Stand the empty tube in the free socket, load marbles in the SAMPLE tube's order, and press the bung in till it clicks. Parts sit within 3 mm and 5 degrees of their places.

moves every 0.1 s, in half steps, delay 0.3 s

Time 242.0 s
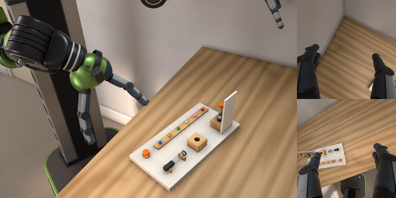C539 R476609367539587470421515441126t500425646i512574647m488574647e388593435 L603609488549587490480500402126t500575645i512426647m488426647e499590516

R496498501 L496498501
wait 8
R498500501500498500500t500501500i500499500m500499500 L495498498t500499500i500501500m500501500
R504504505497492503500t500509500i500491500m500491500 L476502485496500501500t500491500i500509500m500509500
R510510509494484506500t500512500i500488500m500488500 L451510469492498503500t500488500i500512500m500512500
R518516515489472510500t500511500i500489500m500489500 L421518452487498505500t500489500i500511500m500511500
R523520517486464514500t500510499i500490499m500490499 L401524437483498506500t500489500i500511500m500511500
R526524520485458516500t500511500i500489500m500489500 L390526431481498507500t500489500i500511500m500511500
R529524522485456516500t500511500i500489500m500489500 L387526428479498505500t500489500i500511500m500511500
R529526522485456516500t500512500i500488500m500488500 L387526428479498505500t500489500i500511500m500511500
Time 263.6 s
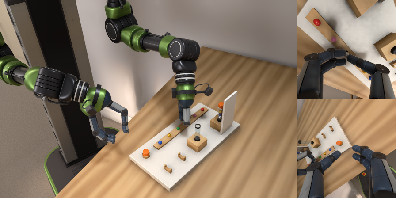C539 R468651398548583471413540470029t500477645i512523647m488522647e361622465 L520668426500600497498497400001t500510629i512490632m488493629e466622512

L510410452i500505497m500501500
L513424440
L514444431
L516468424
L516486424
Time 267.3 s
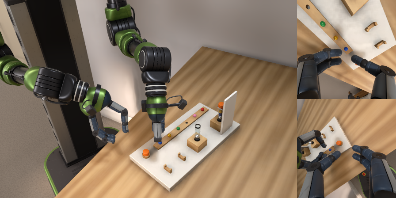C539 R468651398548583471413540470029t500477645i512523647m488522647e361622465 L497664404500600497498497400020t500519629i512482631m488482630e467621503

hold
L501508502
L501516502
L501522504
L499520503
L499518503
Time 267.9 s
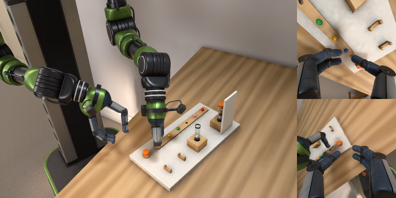C539 R468651398548583471413540470029t500477645i512523647m488522647e361622465 L497667404500600497498497400020t500519629i512482631m488482630e466621504

L499516503
hold
hold
hold
Lt500500501
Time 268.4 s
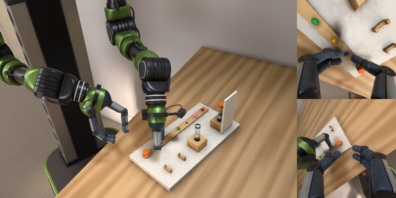C539 R468651398548583471413540470029t500477645i512523647m488522647e361622465 L497671404500600497498497400020t500519629i512482631m488482630e466621505

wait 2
Lt500496500i500505500m500505500
hold
Lt500495500i500505500
Lt500496500i500505500m500505500
Lt500496501i500505500m500505500
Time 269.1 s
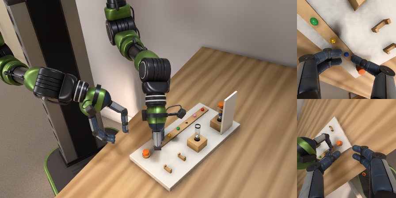C539 R468651398548583471413540470029t500477645i512523647m488522647e361622465 L497672404500600496498496400014t500516629i512485630m488485630e466621505

Lt500496501i500505500m500505500
Lt500496501i500499500m500505500
L499504503t500501500i500499500m500505500
Lt500500499i500502499m500500499
Lt500498499i500504499m500500499
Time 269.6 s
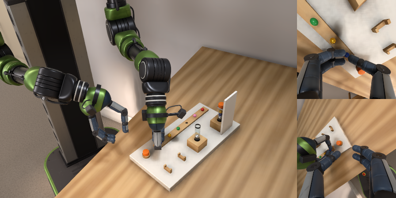C539 R468651398548583471413540470029t500477645i512523647m488522647e361622465 L497671404500600496498496400004t500511629i512490631m488491630e466621505

Lt500497499i500504499m500500499
hold
hold
hold
L499492503
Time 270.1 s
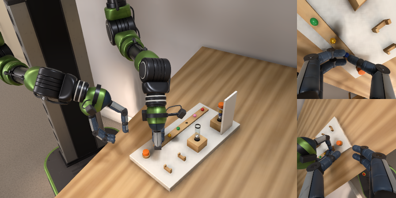C539 R468651399548583471413540470029t500477645i512523647m488522647e361622465 L497672404500600496498496400002t500510628i512490630m488493630e466621505

L501480502
L504468501
L513456500
L527440499
L542426498i500505498
L554414496
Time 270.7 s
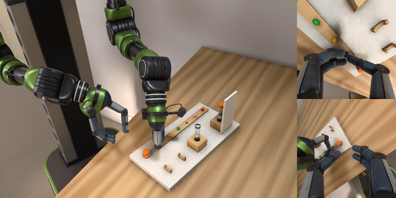C539 R468651398548583471413540470029t500477645i512523647m488522647e361622465 L497669404500600497498497400001t500510628i512489631m488494629e466621504

L562412495
L570424494
L576442494
L583466494
L581486495
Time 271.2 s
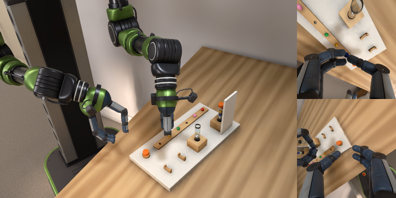C539 R468651398548583471413540470029t500477645i512523647m488522647e361622465 L506655404500600496498496400001t500510628i512490631m488494629e470620499

L566502496
L545512497
L523520498
L509522501
L501516502
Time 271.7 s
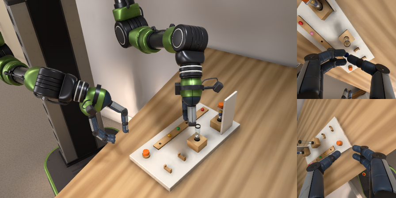C539 R468651398548583471413540470029t500477645i512523647m488522647e361622465 L523648402500600497498497400001t500510628i512490631m488494629e479617491

hold
hold
hold
Lt500499500i500504498
L498496501i500501499
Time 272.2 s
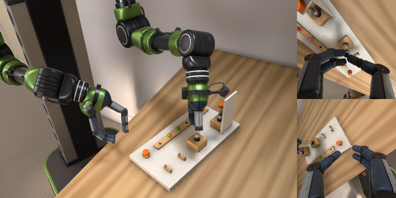C539 R468651398548583471413540470029t500477645i512523647m488522647e361622465 L525651402500600497498497400001t500510628i512490631m488494629e479617491

Lt500501500i500499500m500499500
L499494503t500502500i500498500m500497500
Lt500504500i500497500m500496500
L499494503t500505500i500496500m500495500
L493490505t500506500i500494499m500491500
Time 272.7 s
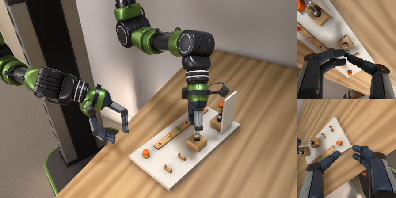C539 R468651398548583471413540470029t500477645i512523647m488522647e361622465 L525651402500600497498497400003t500511629i512489632m488493629e479617491

L486484507m500492501
L467486516t500503500
L447492525
L428504536
L415514541
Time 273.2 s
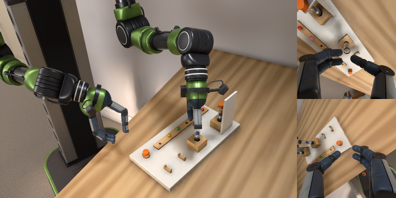C539 R468651398548583471413540470029t500477645i512523647m488522647e361622465 L523649403500600496498496400018t500518629i512482631m488483630e478617492

L419536540
L433560532
L455572522
L473572514
L487562507
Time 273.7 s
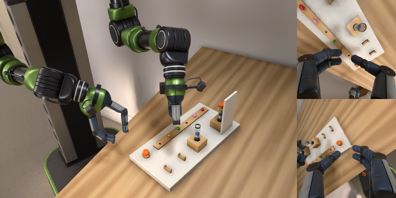C539 R468651399548583471413540470029t500477645i512523647m488522647e361622465 L509652410500600497498497400019t500519629i512482631m488482630e471620501

L493550505
L497530503
hold
hold
hold
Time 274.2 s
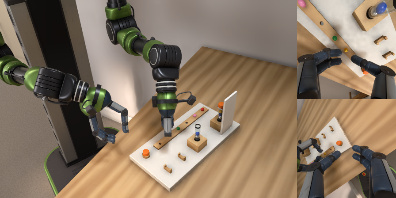C539 R468651398548583471413540470029t500477645i512523647m488522647e361622465 L505666412500600497498497400020t500519629i512482631m488482630e466622507

L500508500
L500516500
L500520500
L499518503
L499518503
L499516503
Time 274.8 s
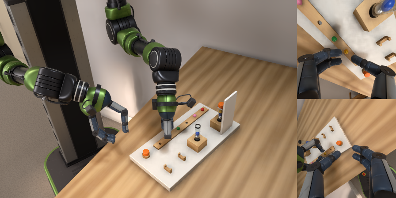C539 R468651398548583471413540470029t500477645i512523647m488522647e361622465 L505669412500600497498497400020t500519629i512482631m488482630e466622508

hold
hold
Lt500501501
hold
hold
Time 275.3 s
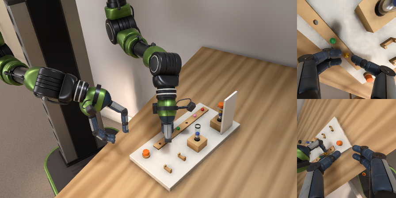C539 R468651399548583471413540470029t500477645i512523647m488522647e361622465 L505672412500600497498497400019t500518629i512482630m488482630e466622508

Lt500496501i500505500m500505500
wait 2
L499504503t500496500i500505500m500505500
Lt500496500i500505500m500505500
Lt500496500m500505500
Lt500496501i500499500m500505500
Lt500501501m500505500
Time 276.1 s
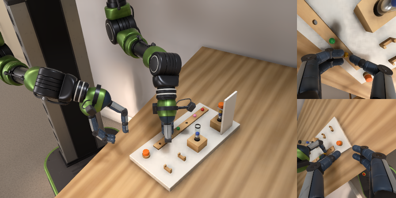C539 R468651398548583471413540470029t500477645i512523647m488522647e361622465 L505671411500600496498496400010t500514629i512487630m488488630e466622508

Lt500501500i500501500m500500499
Lt500499499i500504499m500500499
hold
Lt500498499
hold
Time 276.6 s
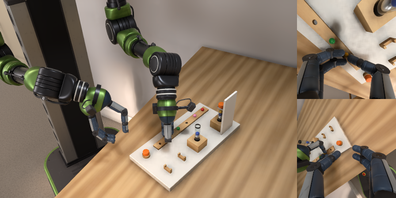C539 R468651398548583471413540470029t500477645i512523647m488522647e361622465 L505672411500600496498496400003t500511628i512488630m488494630e466622508

hold
L499492503
L501480502
L502468499
L506458498
